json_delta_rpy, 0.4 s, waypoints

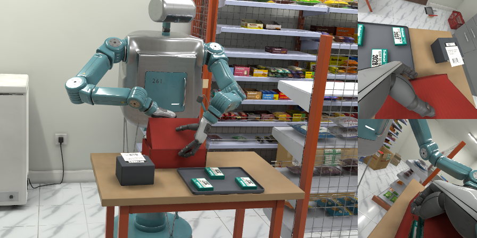R 413 -37 896, -8 26 -96, 3 97 26, 0, tips 15 41 124, 21 51 126, 5 51 125. L 551 -28 908, -52 -71 -48, -68 0 74, 92, tips 17 4 125, 21 -102 125, 4 -103 125. Base. Camera 2354 -548 1462, -93 26 -24, 25 96 7

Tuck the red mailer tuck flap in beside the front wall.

{"right": {"position": {"x": 0.4, "y": 0.1, "z": -0.3}, "rotation": {"roll": 0.0, "pitch": 0.1, "yaw": -0.1}, "grip": 0.21, "thumb": {"thumb_x": 0.2, "thumb_y": -12.9, "thumb_z": -0.3}, "index": {"index_x": 0.1, "index_y": 14.5, "index_z": -0.4}, "middle": {"middle_x": -0.5, "middle_y": 13.6, "middle_z": -0.1}}, "left": {"position": {"x": -8.1, "y": 0.1, "z": -7.8}, "rotation": {"roll": -0.1, "pitch": -11.0, "yaw": -0.3}, "grip": 0.95, "thumb": {"thumb_x": -1.9, "thumb_y": -0.4, "thumb_z": -0.9}, "index": {"index_x": -0.1, "index_y": 0.5, "index_z": 0.2}, "middle": {"middle_x": -0.1, "middle_y": 0.2, "middle_z": 0.0}}, "base": {"forward": 0.1, "left": -0.1, "turn_left": 0.0}}
